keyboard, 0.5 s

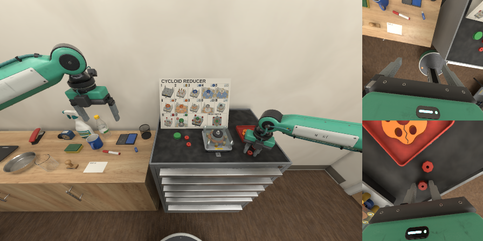R 349 515 363, -1 100 0, 90 1 -45, 34. L -310 295 366, 0 100 0, 100 0 1, 110. Base. Camera 532, 0 65 76, 100 0 0

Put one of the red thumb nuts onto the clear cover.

R> d1 f1 x22
